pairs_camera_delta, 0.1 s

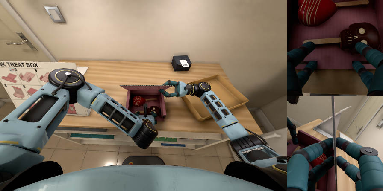R 98 -36 544, -100 -2 -2, 2 -100 6, 0, tips 18 -6 130, 19 6 131, -19 7 131, -19 -6 130. L 10 117 565, 2 -8 100, 100 1 -2, 63, tips 19 39 131, 19 -40 131, -19 -40 131, -19 40 131. Base. Head 0 54. Camera 557, 0 -58 -81

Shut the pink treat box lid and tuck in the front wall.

R: position x=+0 y=+21 z=+1 rotation rx=+11.9 ry=+0.1 rz=-0.7 thumb thumb_x=+0 thumb_y=+22 thumb_z=-14 index index_x=+0 index_y=-35 index_z=-27 middle middle_x=+0 middle_y=-34 middle_z=-26 ring ring_x=+0 ring_y=+33 ring_z=-24 | L: position x=-1 y=+2 z=+3 rotation rx=-0.1 ry=-0.7 rz=+0.2 grip=+1 thumb thumb_x=+0 thumb_y=+0 thumb_z=+0 index index_x=+0 index_y=-1 index_z=+0 middle middle_x=+0 middle_y=+0 middle_z=+0 ring ring_x=+0 ring_y=+2 ring_z=+1 | base forward=+0 left=+0 turn_left=+0.0
